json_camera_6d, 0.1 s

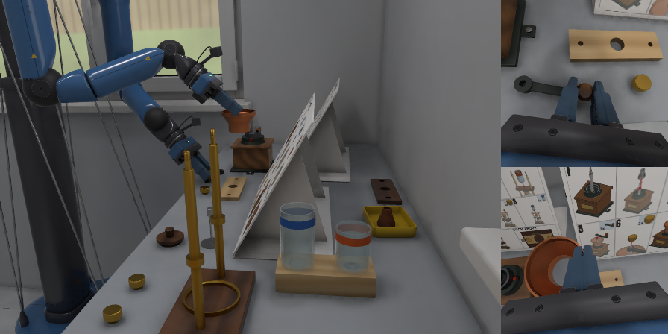R -38 -153 1116, 77 63 9, -11 28 -95, 1. L -128 19 1248, 69 72 -3, -33 28 -90, 23. Base. Camera 397, -3 -96 -28
{"right": {"position": [-0.038, -0.153, 1.116], "rotation": [0.631, -0.721, -0.288, -0.115, 0.280, -0.953], "gripper": 0.001}, "left": {"position": [-0.128, 0.019, 1.248], "rotation": [0.643, -0.636, -0.427, -0.326, 0.277, -0.904], "gripper": 0.023}, "base": [0.000, 0.000, 0.000]}

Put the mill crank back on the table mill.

{"right": {"position": [-0.025, -0.189, 1.155], "rotation": [0.632, -0.733, -0.250, -0.045, 0.287, -0.957], "gripper": 0.000}, "left": {"position": [-0.128, 0.019, 1.248], "rotation": [0.643, -0.635, -0.427, -0.326, 0.277, -0.904], "gripper": 0.000}, "base": [0.000, 0.000, 0.000]}
